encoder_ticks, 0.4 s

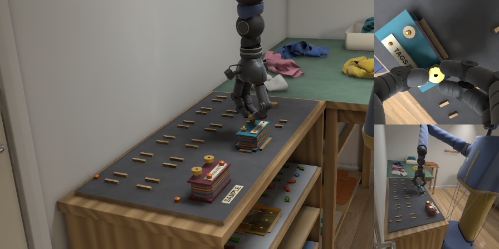R joints 112 28 -129 125 -56 1 -154, 593 -126 79, 0 0 -100, 90 -43 0, 12, tips 0 -21 159, 15 13 160, -15 14 161. Torso joints 701. Base. Camera -189 1099 617, 60 -72 -36, -78 -62 -6
3326,2370,575,3475,1409,2055,292,12,0,-21,159,15,13,160,-15,14,161,701,0,0,2048

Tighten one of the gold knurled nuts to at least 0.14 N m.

3304,2382,606,3472,1376,2051,778,0,0,-13,155,15,8,157,-15,8,157,702,0,0,2048
